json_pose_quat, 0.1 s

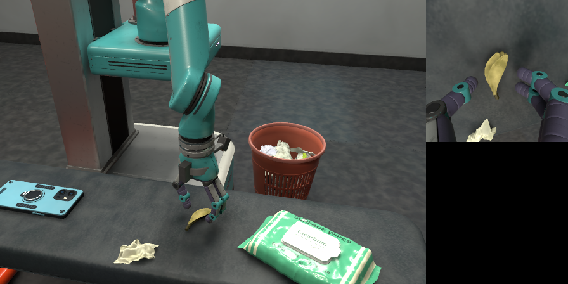R 251 -403 418, 2 0 -100, 93 -37 2, 43, tips 0 -29 122, 10 29 123, -10 27 123. Camera 388 -926 876, -18 84 -51, 98 21 0
{"arm": {"position": [0.251, -0.403, 0.418], "rotation": [0.007, 0.826, 0.563, 0.007], "gripper": 0.043, "thumb": [0.000, -0.029, 0.122], "index": [0.010, 0.029, 0.123], "middle": [-0.010, 0.027, 0.123]}}

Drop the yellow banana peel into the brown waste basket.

{"arm": {"position": [0.251, -0.404, 0.407], "rotation": [0.009, 0.826, 0.563, 0.006], "gripper": 0.034, "thumb": [0.000, -0.024, 0.122], "index": [0.010, 0.024, 0.123], "middle": [-0.010, 0.022, 0.123]}}
